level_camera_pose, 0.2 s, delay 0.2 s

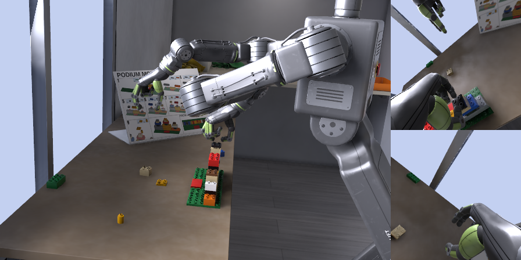R -139 351 1507, 0 100 0, -100 0 7, 44, tips 15 17 124, 24 76 125, 7 76 125, -10 40 66, -22 39 60. L 98 433 1404, 0 100 0, 99 0 -10, 10, tips 17 -28 107, 18 -61 108, 6 -43 74, -10 -40 66, -21 -39 60. Base. Camera 1293, 2 27 96, 100 -6 0
R465588627500600500400500507044t500500500i500500500m500500500r500500500l500500500 L524608601500600500599500490010t500500500i500500500m500500500r500500500l500500500 B500500500

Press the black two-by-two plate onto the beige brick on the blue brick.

Rl501500499 L524610601500600500599500490000t500494500i501509500
